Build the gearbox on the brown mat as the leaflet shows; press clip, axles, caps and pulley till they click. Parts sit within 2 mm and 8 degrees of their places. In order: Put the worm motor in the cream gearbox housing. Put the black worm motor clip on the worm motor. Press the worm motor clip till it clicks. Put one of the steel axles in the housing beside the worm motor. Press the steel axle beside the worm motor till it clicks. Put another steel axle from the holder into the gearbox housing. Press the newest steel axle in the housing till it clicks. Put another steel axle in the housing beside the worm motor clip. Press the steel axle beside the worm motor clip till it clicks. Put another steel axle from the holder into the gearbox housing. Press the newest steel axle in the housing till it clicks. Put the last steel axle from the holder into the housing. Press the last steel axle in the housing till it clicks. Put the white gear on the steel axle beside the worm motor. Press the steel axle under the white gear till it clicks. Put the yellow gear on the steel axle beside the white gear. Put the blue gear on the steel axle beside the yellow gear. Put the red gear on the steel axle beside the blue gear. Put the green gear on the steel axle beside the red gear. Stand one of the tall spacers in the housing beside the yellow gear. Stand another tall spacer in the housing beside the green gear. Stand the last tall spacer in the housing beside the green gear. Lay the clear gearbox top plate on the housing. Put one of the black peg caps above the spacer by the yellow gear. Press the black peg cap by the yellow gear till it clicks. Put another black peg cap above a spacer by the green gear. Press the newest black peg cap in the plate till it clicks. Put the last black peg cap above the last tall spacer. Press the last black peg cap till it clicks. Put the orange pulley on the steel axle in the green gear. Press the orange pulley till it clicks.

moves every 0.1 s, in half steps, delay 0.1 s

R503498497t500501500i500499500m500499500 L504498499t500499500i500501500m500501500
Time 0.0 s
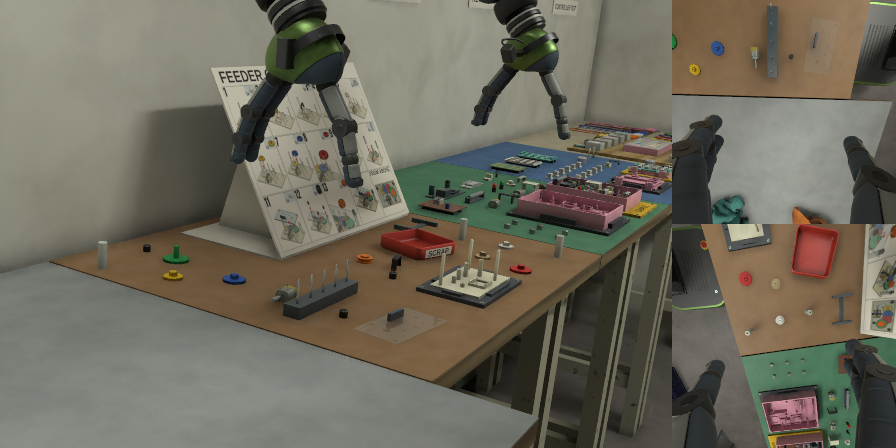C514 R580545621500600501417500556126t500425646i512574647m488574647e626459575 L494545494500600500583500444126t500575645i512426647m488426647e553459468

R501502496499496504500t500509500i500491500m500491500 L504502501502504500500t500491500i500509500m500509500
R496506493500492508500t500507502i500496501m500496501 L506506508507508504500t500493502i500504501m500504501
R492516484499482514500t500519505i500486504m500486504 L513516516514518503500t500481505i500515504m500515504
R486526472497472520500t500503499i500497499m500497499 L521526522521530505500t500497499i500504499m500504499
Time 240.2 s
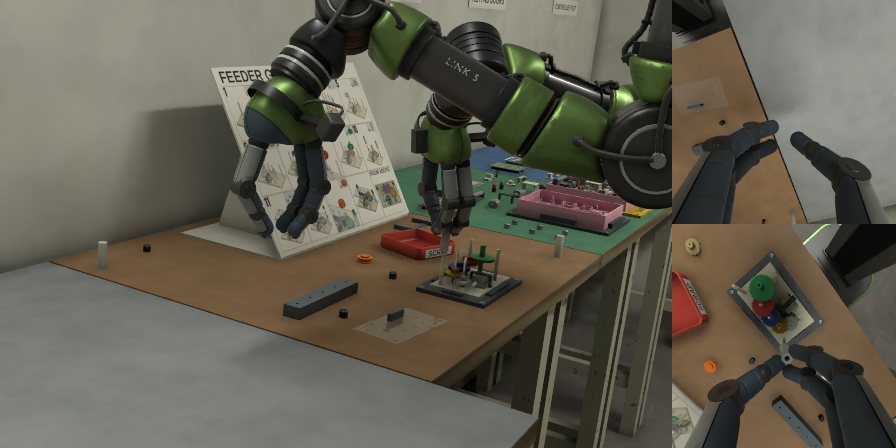C514 R543572549510599505543500410000t500492645i512513647m488505645e624528563 L491560485501600500419500441013t500516645i512486647m488486646e585530476

hold
R502498500
hold
L504496501
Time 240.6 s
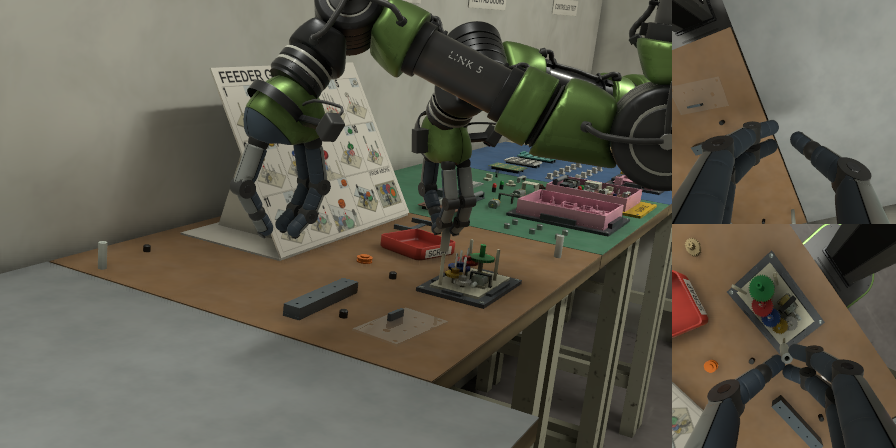C514 R543572549510599505543500410000t500492645i512513647m488505645e625524563 L491560485500600500419500441013t500516645i512486647m488486646e586526475

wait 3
R502500500 L502498500
R502502500
R502504500
R502504500
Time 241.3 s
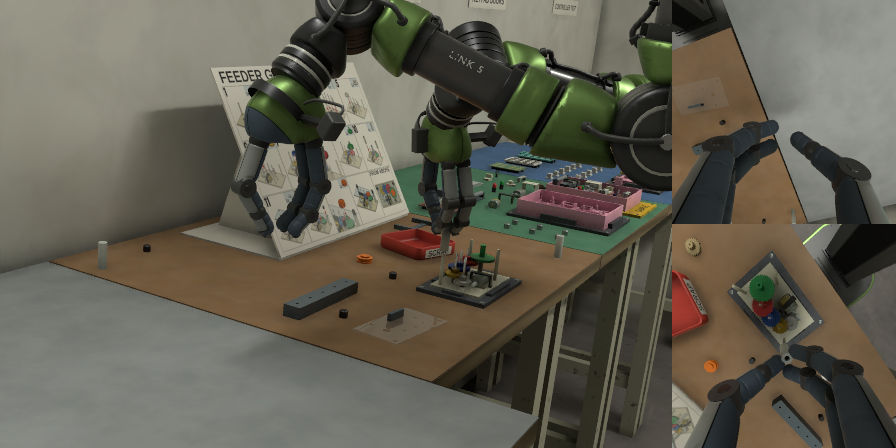C514 R543572549510599505543500410000t500492645i512513647m488505645e625524563 L491560485500600500419500441013t500516645i512486647m488486646e586526475

R504506501
R504506501
R504508501
R502510500
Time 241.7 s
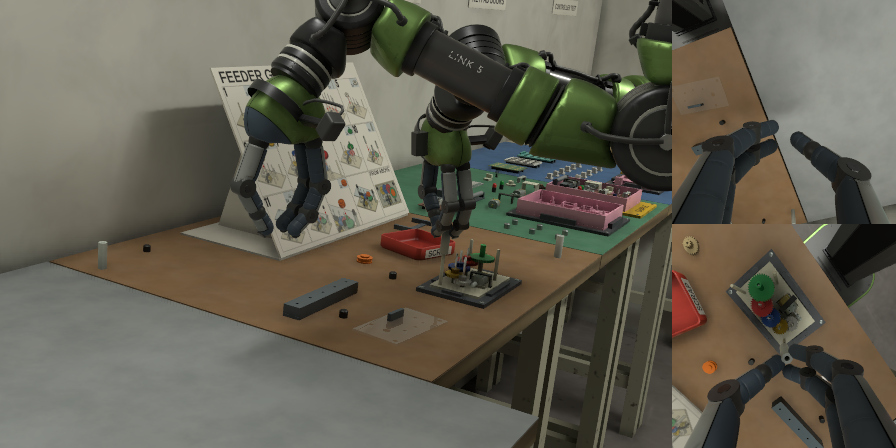C514 R543573549510599505543500410000t500492645i512513647m488505645e625524563 L491560485500600500419500441013t500516645i512486647m488486646e586526475

hold
hold
hold
hold
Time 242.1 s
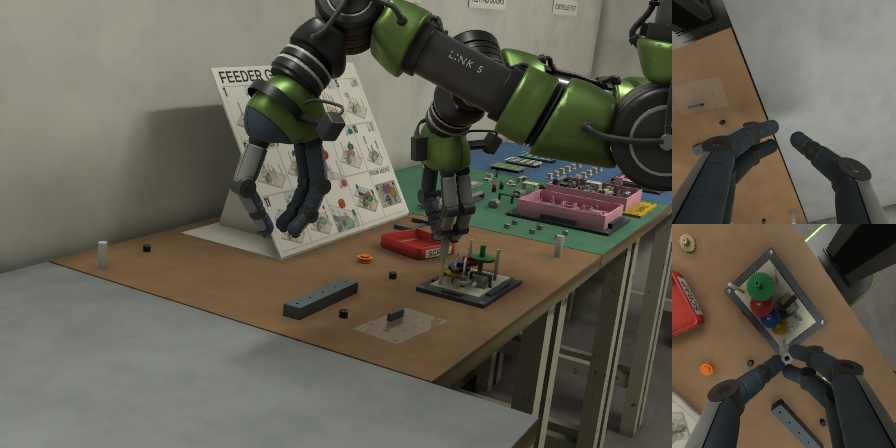C514 R543574549510599505543500410000t500492645i512513647m488505645e625524563 L491560485500600500419500441013t500516645i512486647m488486646e586526475

R502510500
R502524500
R502534500
R504536501
R502536500
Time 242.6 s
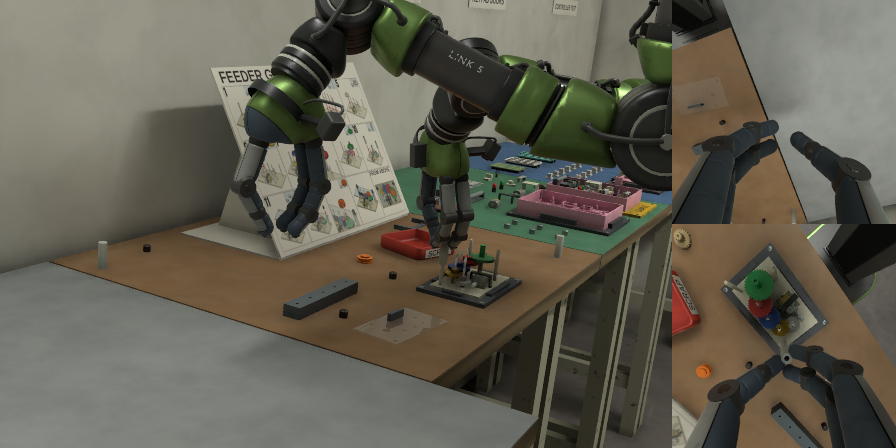C514 R543577549510599505543500410000t500492646i512513647m488505645e625524563 L491560485500600500419500441013t500516645i512486647m488486646e586526475

R504536501
R502528499i500492497
R502518499
hold
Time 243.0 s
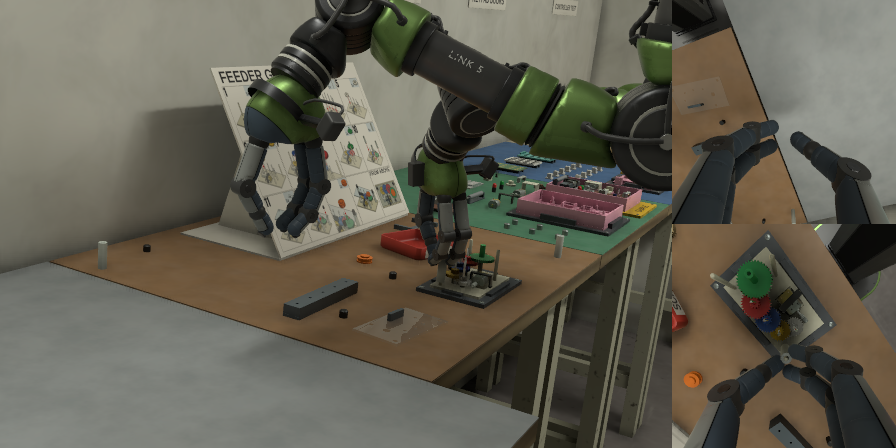C514 R543583549510599505543500410000t500492646i512513647m488505645e625524563 L491560485500600500419500441013t500516645i512486647m488486646e586526475

hold
R502500500
hold
hold
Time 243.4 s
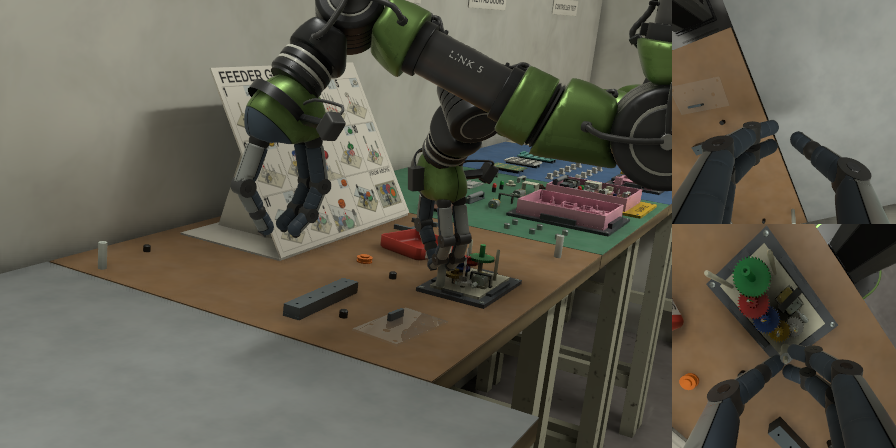C514 R543584549510599505543500410000t500492646i512512647m488505645e625524563 L491560485500600500419500441013t500516645i512486647m488486646e586526475

Rt500502499i500497499
Rt500499500i500499500
Rt500498500i500502500m500502500
Rt500497500i500503500m500503500
